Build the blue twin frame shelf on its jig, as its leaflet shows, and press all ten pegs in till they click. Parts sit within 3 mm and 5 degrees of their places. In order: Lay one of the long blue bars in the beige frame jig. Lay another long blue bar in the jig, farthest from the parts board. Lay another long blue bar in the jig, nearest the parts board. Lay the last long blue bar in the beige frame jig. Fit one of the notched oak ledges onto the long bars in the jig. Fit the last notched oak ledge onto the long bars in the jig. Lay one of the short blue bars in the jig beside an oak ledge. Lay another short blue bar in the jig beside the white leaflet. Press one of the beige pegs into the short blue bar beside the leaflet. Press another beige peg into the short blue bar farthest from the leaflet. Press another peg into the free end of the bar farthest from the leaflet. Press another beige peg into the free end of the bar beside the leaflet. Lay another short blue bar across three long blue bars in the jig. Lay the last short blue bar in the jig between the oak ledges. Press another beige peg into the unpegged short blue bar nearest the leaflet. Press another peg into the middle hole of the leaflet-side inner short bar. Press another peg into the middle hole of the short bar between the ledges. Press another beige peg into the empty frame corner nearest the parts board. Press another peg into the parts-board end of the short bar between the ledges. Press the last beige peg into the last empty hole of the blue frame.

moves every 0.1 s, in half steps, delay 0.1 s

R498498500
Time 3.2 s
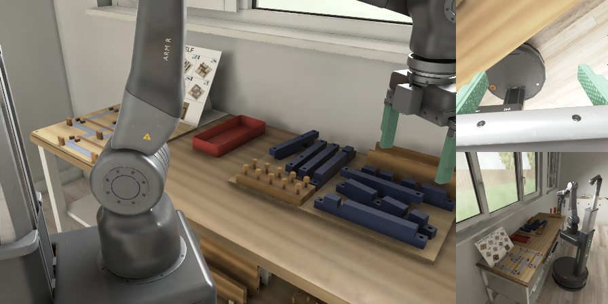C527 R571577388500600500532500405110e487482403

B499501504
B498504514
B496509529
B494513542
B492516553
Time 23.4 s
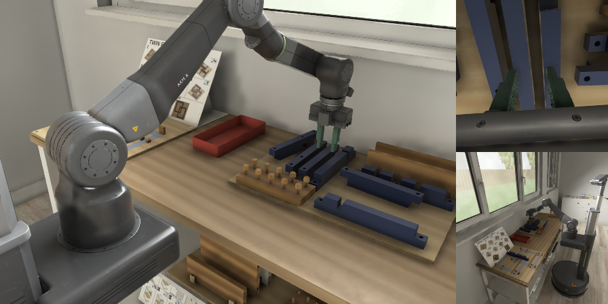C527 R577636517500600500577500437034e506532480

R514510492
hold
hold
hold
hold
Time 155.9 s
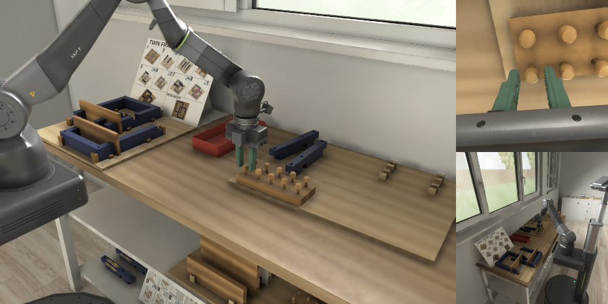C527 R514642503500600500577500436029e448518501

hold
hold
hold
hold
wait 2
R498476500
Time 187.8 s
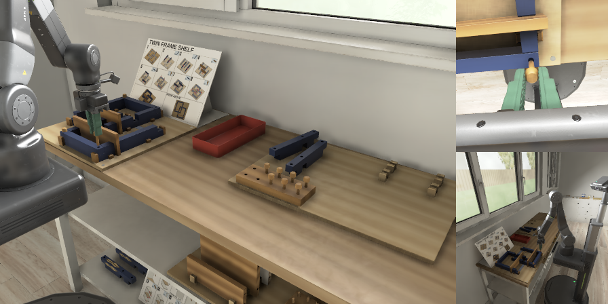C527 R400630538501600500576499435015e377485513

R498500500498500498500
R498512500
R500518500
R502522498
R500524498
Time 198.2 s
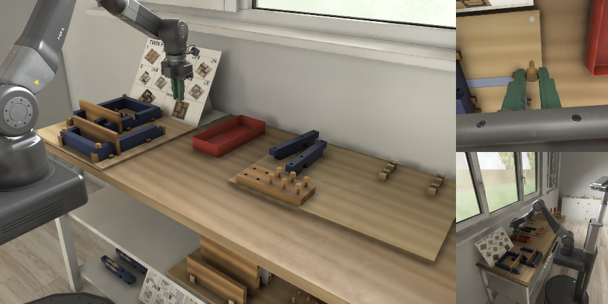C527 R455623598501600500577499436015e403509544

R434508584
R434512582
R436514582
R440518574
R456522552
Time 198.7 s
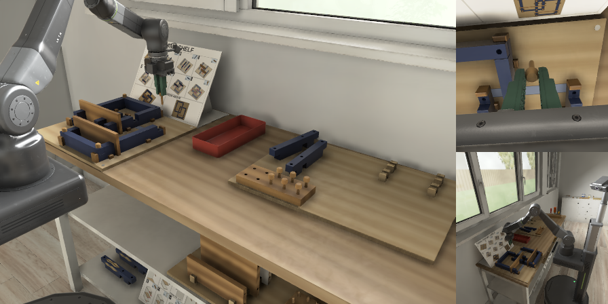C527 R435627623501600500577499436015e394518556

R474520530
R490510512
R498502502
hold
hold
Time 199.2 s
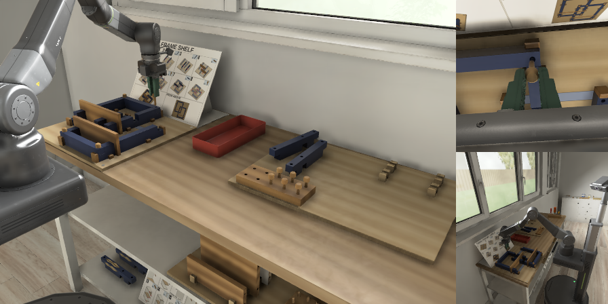C527 R431630628501600500577500436015e393521559

R500498498
hold
R502498496
hold
R502498496
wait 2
R500502498498500500500
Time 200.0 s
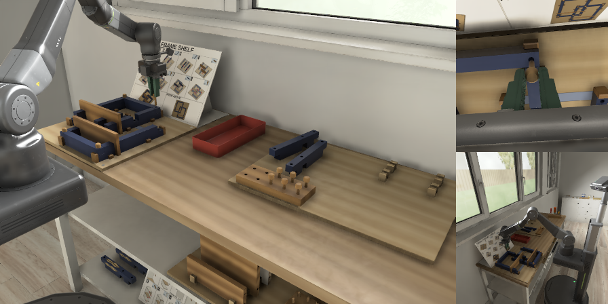C527 R432630627501600500577500436015e393521559

R500506500
R500514500
R500518498
R500522496
R500524496
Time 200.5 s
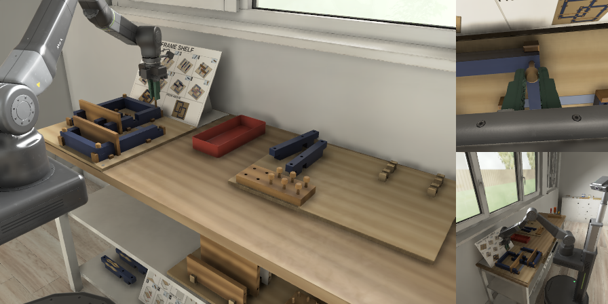C527 R432635628501600499577499436015e394523561

R500522498
R500522498
R500522498
R500526498
R498530496
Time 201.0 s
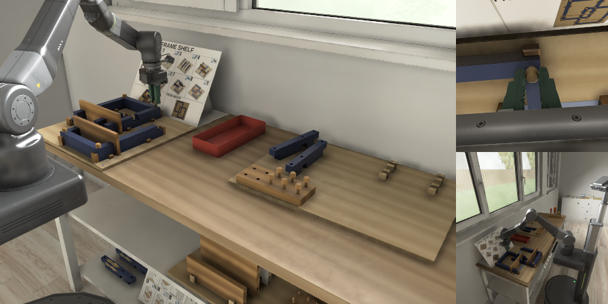C527 R432639628501600500577499436015e394526563

R498528496
hold
hold
R500502496
R498498496500500500512
R498496498
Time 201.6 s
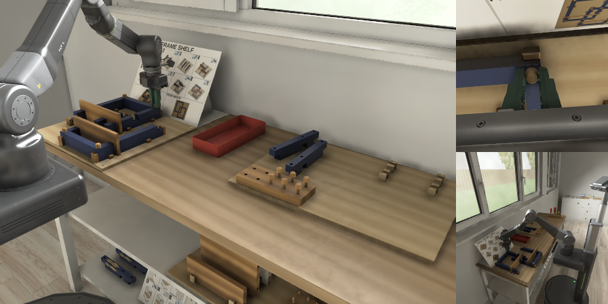C527 R432641628501600500577499436015e394527563

hold
R500496498
hold
hold
R502476496
R506454492
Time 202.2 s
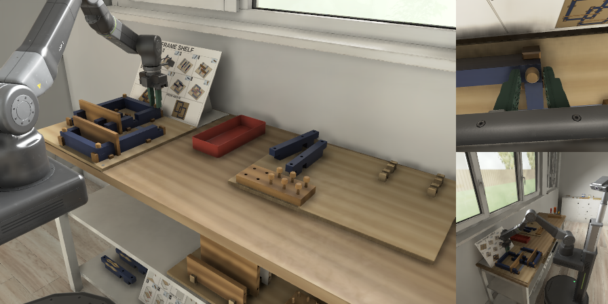C527 R432639628501600499577499436027e394526563

R522440478
R542438462500502500511
R562456442500504502500
R574480432500506502500
R582494430500506500500
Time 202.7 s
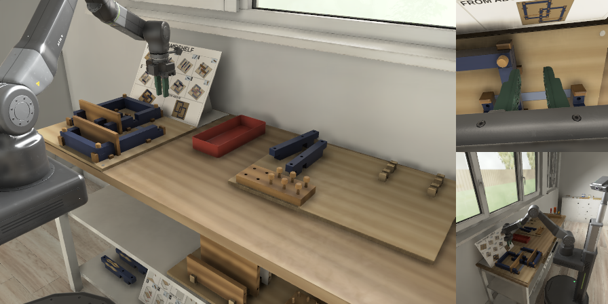C527 R447627614500600500574500433038e400517553

R584500430
R586502434500504500500
R588504436500506500500
R590504440500506500500
R592504446
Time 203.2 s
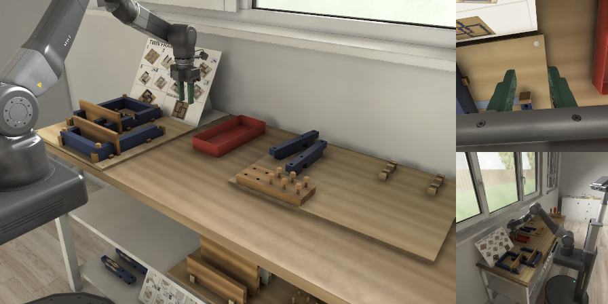C527 R469628599500600500572500430038e414517546

R596504452500504498500
R598504454500506498500
R598504458500506500500
R600504462500504500500
R602504466500504500500
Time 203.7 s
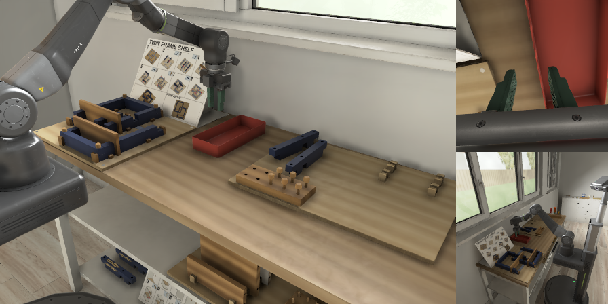C527 R500630587499600500568500427038e430526542

R602504470500506498500
R598510474500506498500
R588516476
R562524482500502500500
R534524490
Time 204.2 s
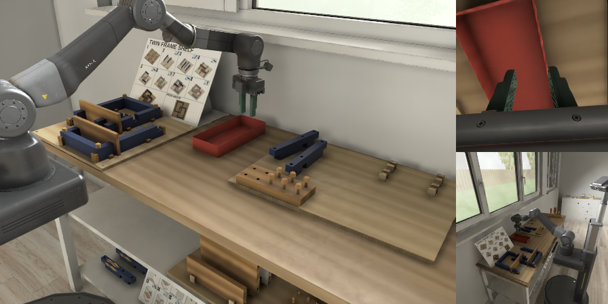C527 R522635581499600500566500425038e445543540

R514514496500502498500
hold
hold
hold
hold
R496500502
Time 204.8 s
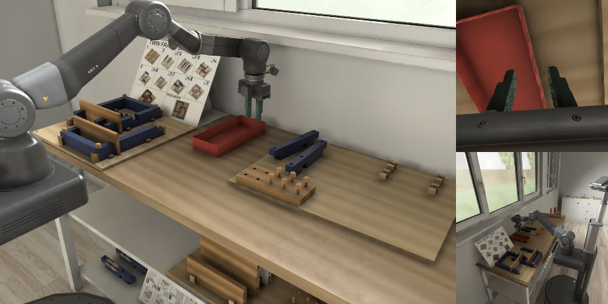C527 R524636581500600500565500424038e446546540

hold
R496498500
hold
hold
R498498500
B500496500
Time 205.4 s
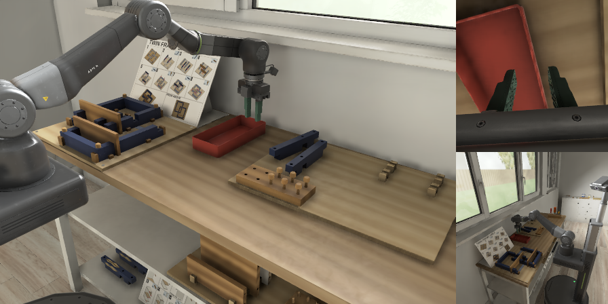C527 R523636581500600500565500424038e446546540

B499486500
B498471500
B498457500
B498448500
B497443500
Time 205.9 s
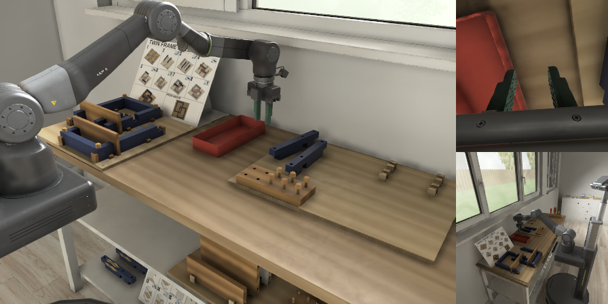C527 R536636569500600500565500424038e459546528

B497443500
B497448500
B498458500
B498470500
B499485500
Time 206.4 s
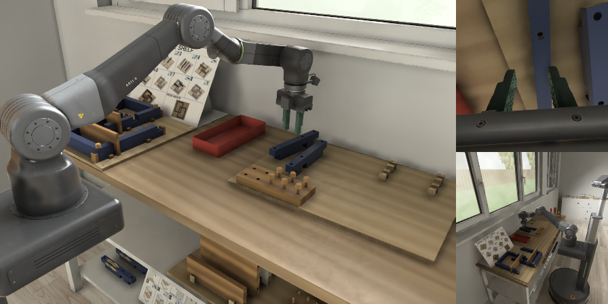C527 R556636550500600500565500424038e477546510

hold
hold
hold
hold
hold
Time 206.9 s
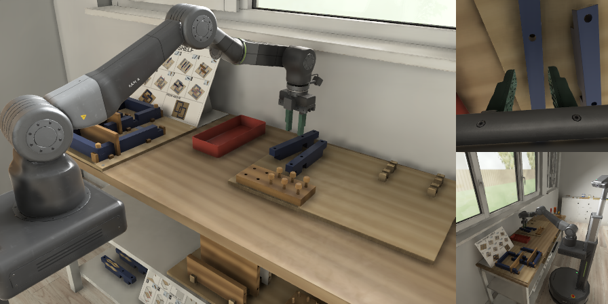C527 R555636551500600500565500424038e478546510

hold
hold
R500514498
R502530498
R500542498
R498542500
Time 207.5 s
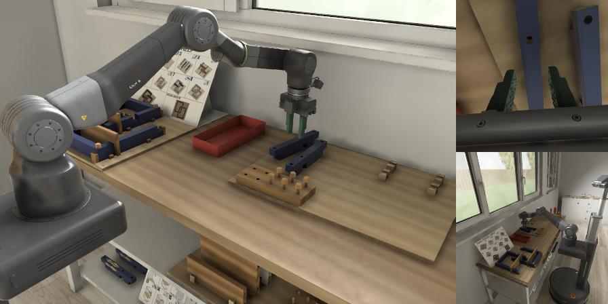C527 R556642550500600500565500424038e479549510

R498536500
R498526500
R498512498
hold
hold
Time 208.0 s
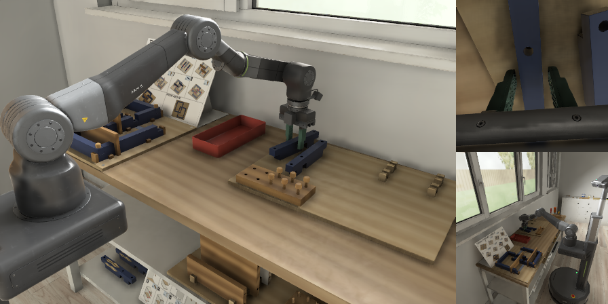C527 R556648550500600500565500424038e480552511

R498498500502500500462
hold
hold
hold
hold
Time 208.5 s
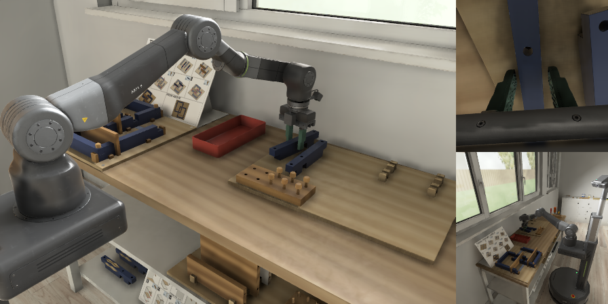C527 R556648550500600501565501424028e480552511

hold
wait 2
R494478502500498498500
R486460504500496498500
R466446512500488500500
R444446520500480500500
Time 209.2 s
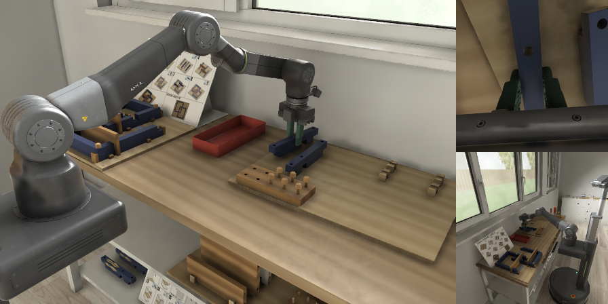C527 R554643551501600501567500426023e477546511

R424450528500474500500
R410458532500468500500
R406468536500466500500
R404476536500464500500
R402480536500464502500
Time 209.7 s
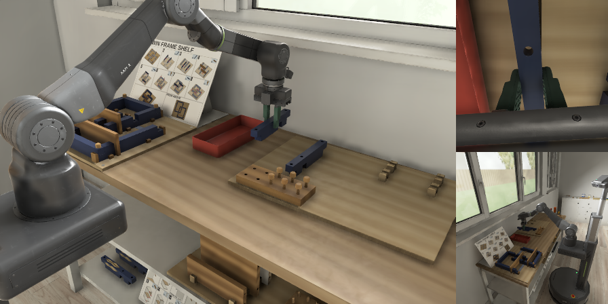C527 R532632560501600501585500448023e462528513

R402480536500466502500
R404484536500466500500
R402486536500464500500
R402486536502464500500
R402488536502464500500
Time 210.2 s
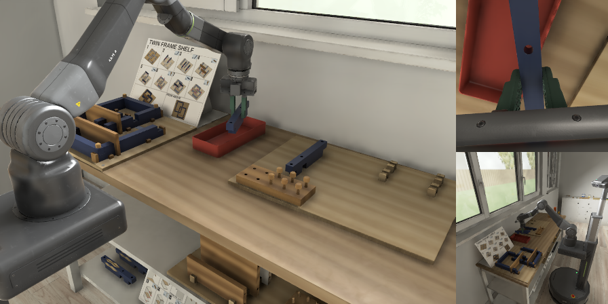C527 R502628571500600501599500483023e446518516

R404490536500464500500
R404492536500464502500
R402496536502464502500
R402496536502466500500
R402496536500466500500
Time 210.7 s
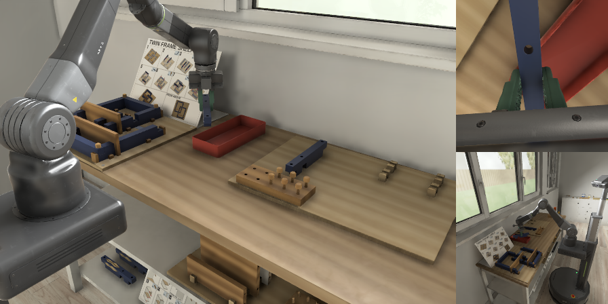C527 R478627580499600502599500514023e431513519

R404500536500464500500
R404502536502464500500
R404502534502464500500
R404504534500464502500
R404508536500464502500
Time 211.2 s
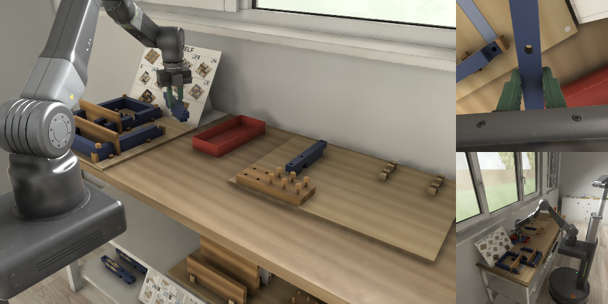C527 R448628591499600502587500550023e417512523

R404510534502466500500
R406512532502466500500
R418516528500470500500
R434518524500476500500
R456520516502484502500
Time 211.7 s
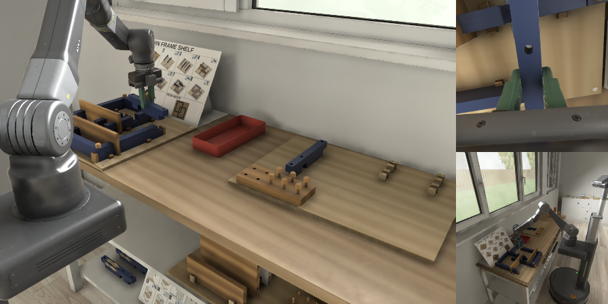C527 R424632600499600501568500573023e405516529

R476520508502490502500
R490512502
hold
hold
hold
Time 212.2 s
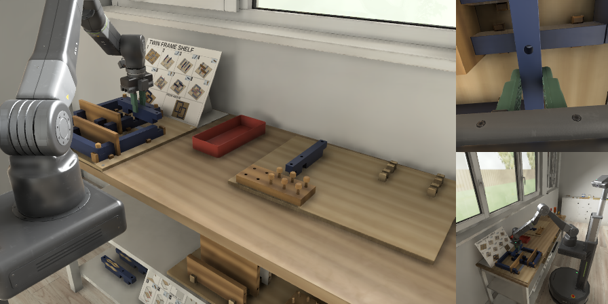C527 R421635601498600502565500576023e403518530

hold
hold
R502496496
R504496494
hold
R500498498
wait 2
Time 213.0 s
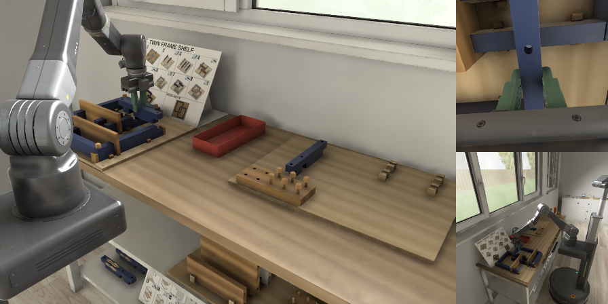C527 R421635601498600502565500576023e404518530

R500502496502498502500
R498510496504498504500
R498516496
R500518498
R500518498
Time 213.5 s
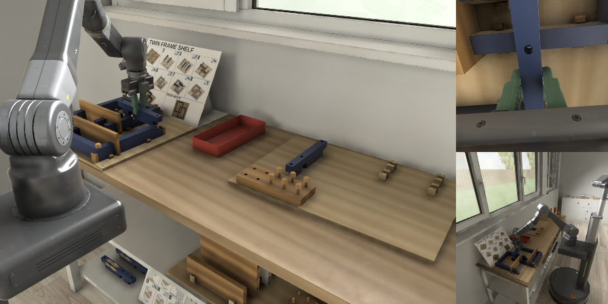C527 R421639600496600504564500577023e404519531

R500514498
R502508494
R506504492
R504504494498500498500
R500506498496500496500
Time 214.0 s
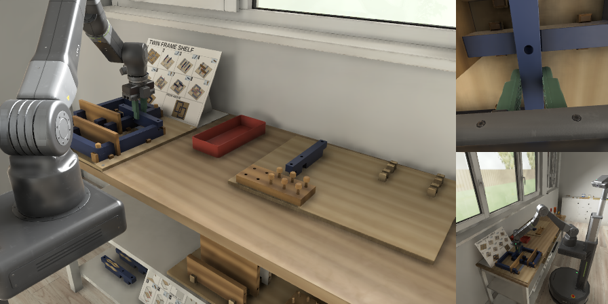C527 R422642600496600503564500577023e404521532

R498514498496500494500
R498518500496500494500
R498516500496500496500
R500512498
R500508498
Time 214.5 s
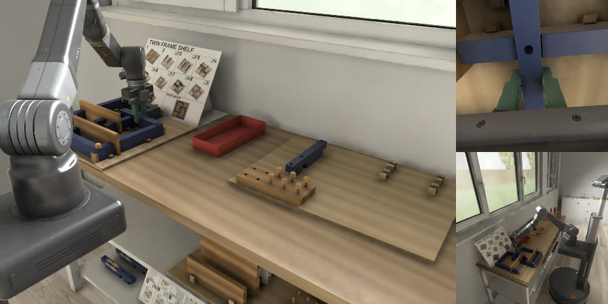C527 R421646600500600500564500576023e403524535

R500504498
hold
R500504498
hold
hold
R500498498500500500500
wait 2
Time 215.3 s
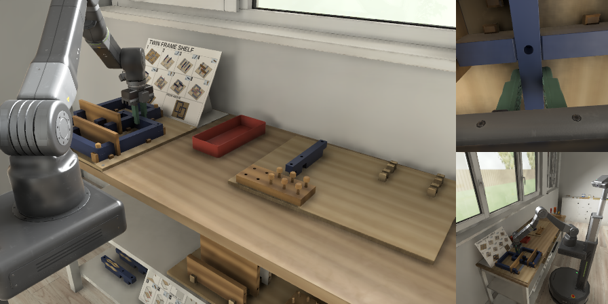C527 R421647600501600499564500576023e403525535

hold
hold
hold
hold
hold
R500498498500500500511
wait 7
R502480496502500500500
R506460494502502502500
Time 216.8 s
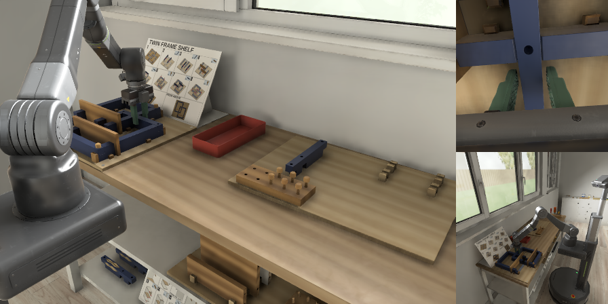C527 R421645600501600500564500576034e403524535

R520436486502506502500
R538424478500512500504
R560430466500520500500
R576448456500524500500
R588468450500528500500
